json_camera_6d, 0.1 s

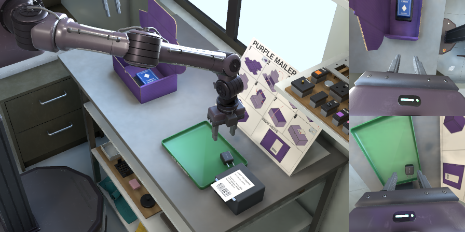R 163 60 1619, -2 72 69, 93 -25 28, 54. L -246 -417 1957, 14 87 47, -86 34 -37, 35. Base. Camera 1282, 1 -72 -69
{"right": {"position": [0.163, 0.060, 1.619], "rotation": [-0.377, -0.646, 0.664, 0.926, -0.251, 0.281], "gripper": 0.054}, "left": {"position": [-0.246, -0.417, 1.957], "rotation": [0.486, 0.355, -0.799, -0.862, 0.344, -0.371], "gripper": 0.035}, "base": [0.000, 0.000, 0.000]}

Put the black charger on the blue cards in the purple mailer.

{"right": {"position": [0.180, 0.088, 1.620], "rotation": [-0.358, -0.651, 0.669, 0.934, -0.242, 0.264], "gripper": 0.054}, "left": {"position": [-0.246, -0.418, 1.957], "rotation": [0.486, 0.354, -0.799, -0.862, 0.344, -0.372], "gripper": 0.035}, "base": [0.000, 0.000, 0.000]}
